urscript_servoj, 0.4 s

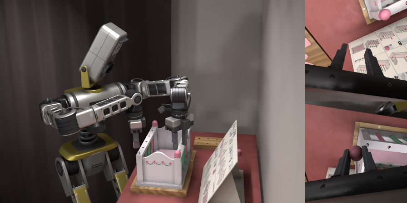R joints 98 11 -82 101 -81 97 28, 358 24 241, 0 1 -100, -89 45 0, 26. L joints 105 17 -91 60 101 -100 -132, 549 111 281, 0 0 -100, -8 100 0, 39. Torso joints 371. Base. Camera 1654 -784 951, -78 54 -32, 58 81 -3
servoj([1.7091, 0.2007, -1.4344, 1.7661, -1.4072, 1.6972, 0.4858]) # right
rq_move(195) # right
servoj([1.8303, 0.3039, -1.5967, 1.0550, 1.7566, -1.7368, -2.3003]) # left
rq_move(164) # left
set_torso([0.371])
set_base([0.000, 0.000, 0.0000])

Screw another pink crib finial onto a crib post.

servoj([1.6700, 0.1133, -1.4691, 1.7773, -1.4547, 1.6568, 0.4141]) # right
rq_move(255) # right
set_base([0.000, 0.000, 0.0003])
